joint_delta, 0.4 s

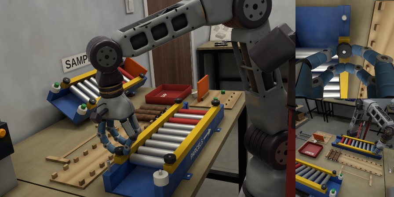R joints -45 8 98 -4 77 43, 630 309 87, 0 -9 -100, 100 4 0, 22, tips 18 -19 146, 18 18 146, -18 5 141, -18 -5 141. Torso joints 59. Camera 205 887 434, 48 -83 -30, -88 -47 -10

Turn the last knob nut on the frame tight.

R506502496531519875485t500526487i500464480m500479487r500521487
